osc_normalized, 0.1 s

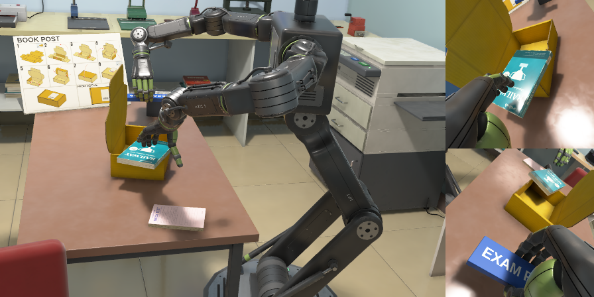R 505 -322 115, -11 0 -99, -14 99 1, 41, tips 15 20 124, 21 75 125, 4 76 125, -13 76 121, -27 72 109. L 394 226 133, -7 -7 -100, -58 82 -1, 96, tips 15 28 114, 21 -121 114, 4 -122 115, -13 -122 111, -29 -118 91. Base. Camera 291 1575 762, -4 -91 -40, -100 1 8

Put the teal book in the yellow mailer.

[0.000, 0.000, 0.000, 0.000, 0.000, 0.000, 0.45, -0.009, -0.001, -0.001, 0.000, 0.000, 0.000, 0.000, 0.000, 0.000, 0.000, 0.000, 0.000, 0.000, 0.000, 0.000, 0.035, -0.069, 0.014, 0.003, -0.001, 0.118, -1.00, 0.000, 0.000, 0.000, 0.000, 0.000, 0.000, 0.000, 0.000, 0.000, 0.000, 0.000, 0.000, 0.000, 0.000, 0.000, 0.000, 0.000, 0.000]
